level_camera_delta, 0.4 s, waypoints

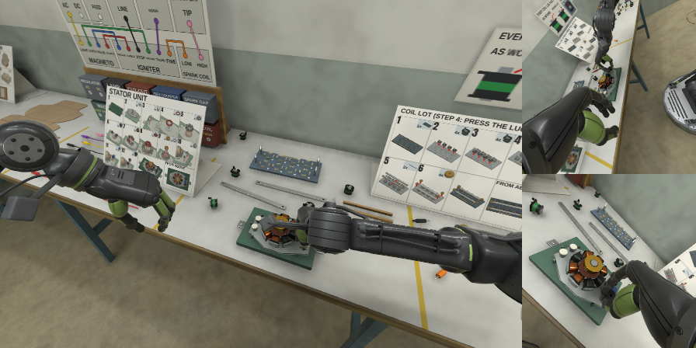R 106 515 335, -3 100 1, 12 -1 99, 8, tips 15 34 123, 23 49 123, 10 65 128, -9 40 58, -21 40 52. L -215 377 276, -1 100 -1, -96 -1 -27, 24, tips 15 -27 124, 24 -66 125, 6 -66 126, -10 -41 66, -21 -39 60. Base. Head 6 41. Camera 1382, 0 66 75, 100 0 0

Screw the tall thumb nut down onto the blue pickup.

R510500498500469498517t500490501i502515502m498507499r500499501l500499501 L502498498500500500501t500501500r500500499l500500500 B500500499 E501500
